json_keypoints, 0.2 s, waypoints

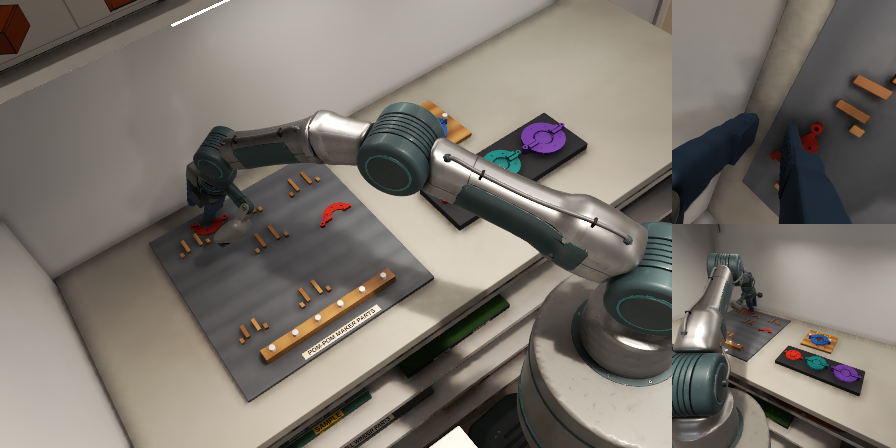R 785 382 30, 39 16 -91, -91 -12 -41, 30. Base. Camera -143 602 1074, 54 -30 -78, -60 -79 -11
{"arm": {"points": [739.0, 362.7, 139.2, 808.0, 384.9, 40.3, 762.6, 379.2, 20.0]}, "base": [0.0, 0.0, 0.000]}

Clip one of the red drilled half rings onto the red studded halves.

{"arm": {"points": [722.9, 352.5, 139.2, 791.4, 375.0, 40.1, 745.9, 369.1, 20.0]}, "base": [0.7, -0.1, 0.000]}
